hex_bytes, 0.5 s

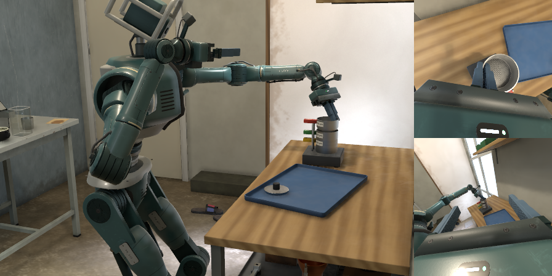R 32 146 1458, 74 7 67, 67 4 -74, 110. L 469 463 1941, 32 81 -49, -84 0 -54, 4. Base. Camera 626, -1 26 97, 100 3 0

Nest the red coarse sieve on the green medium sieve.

8008008008008008000007AD80886980A8007F6FFF800800800
